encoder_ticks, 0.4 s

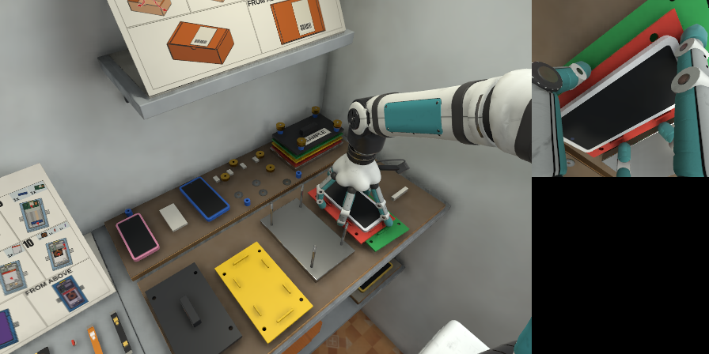R joints 21 7 117 0 56 -108, 472 -154 55, 0 0 -100, 5 100 0, 109, tips 0 -64 147, 98 -32 141, 31 53 147, -31 53 147, -98 -32 141. Torso joints 534. Base. Camera 186 309 648, 57 -42 -70, -60 -80 -1
2283,2126,3375,2051,2691,820,109,0,-64,147,98,-32,141,31,53,147,-31,53,147,-98,-32,141,534,0,0,2048

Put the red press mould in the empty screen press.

2310,2135,3358,2058,2701,789,94,0,-36,142,100,-33,140,26,27,144,-26,28,144,-93,-30,144,535,0,0,2048
